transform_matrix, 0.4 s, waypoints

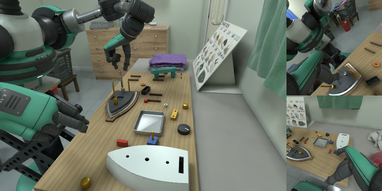R 418 -288 153, -17 57 -80, 98 2 -20, 96, tips 15 -9 124, 24 102 126, 7 103 125, -10 40 66, -21 39 60. L 444 45 159, -3 4 -100, 97 -25 -3, 13, tips 15 -27 124, 15 -67 125, 6 -43 73, -10 -40 66, -21 -39 60. Base. Camera 669 -533 364, -21 85 -48, 98 21 -4
right matrix: 0.099 0.980 -0.170 0.418 0.821 0.016 0.571 -0.288 0.563 -0.196 -0.803 0.153; gripper: 0.096; thumb: 0.015 -0.009 0.124; index: 0.024 0.102 0.126; middle: 0.007 0.103 0.125; ring: -0.010 0.040 0.066; little: -0.021 0.039 0.060
left matrix: 0.247 0.969 -0.026 0.444 0.968 -0.246 0.040 0.045 0.033 -0.035 -0.999 0.159; gripper: 0.013; thumb: 0.015 -0.027 0.124; index: 0.015 -0.067 0.125; middle: 0.006 -0.043 0.073; ring: -0.010 -0.040 0.066; little: -0.021 -0.039 0.060
base: 0.000 0.000 0.000

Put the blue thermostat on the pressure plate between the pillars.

right matrix: 0.099 0.980 -0.170 0.418 0.821 0.016 0.571 -0.288 0.563 -0.196 -0.803 0.154; index: 0.024 0.103 0.126; middle: 0.006 0.103 0.125
left matrix: -0.139 0.989 -0.043 0.469 0.990 0.140 0.021 0.007 0.026 -0.040 -0.999 0.166; index: 0.015 -0.066 0.125; middle: 0.006 -0.044 0.075
